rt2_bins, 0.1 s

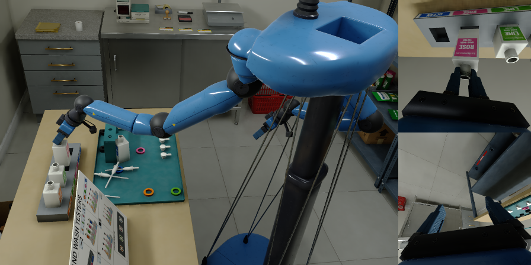R 212 -215 129, 52 0 -85, 0 100 0, 94. L 720 539 189, 47 33 -82, -57 82 0, 23. Base. Camera -500 1137 1160, 51 -63 -58, -74 -67 7

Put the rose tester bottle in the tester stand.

0 128 128 128 128 128 128 0 129 129 124 128 128 128 255 128 128 128
